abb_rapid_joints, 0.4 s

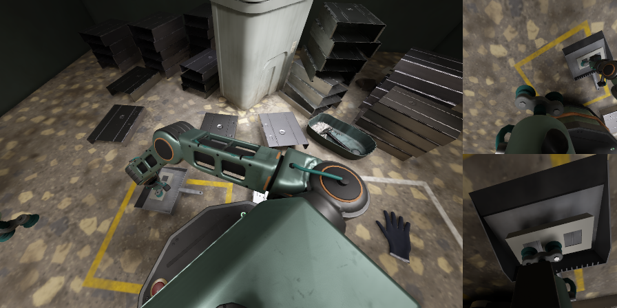R joints 89 -23 24 56 29 -29 -33, 554 50 50, 1 -1 -100, 64 -76 1, 0. L joints 149 33 25 114 51 -33 -25, 481 320 395, 0 0 -100, 0 -100 0, 40. Torso joints 23. Camera 105 -45 812, 43 -35 -83, -63 -78 0
T_ROB_R: MoveAbsJ [88.8,-23.3,24.3,55.6,29.3,-29.2,-32.9], vmax, fine, tool0;
T_ROB_R: g_MoveTo 0.0;
T_ROB_L: MoveAbsJ [148.7,33.2,25.5,113.5,50.6,-33.3,-25.4], vmax, fine, tool0;
T_ROB_L: g_MoveTo 40.0;
Set_torso [23.2];

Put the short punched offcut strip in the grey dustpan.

T_ROB_R: MoveAbsJ [84.3,-24.1,21.9,50.7,28.5,-29.7,-33.5], vmax, fine, tool0;
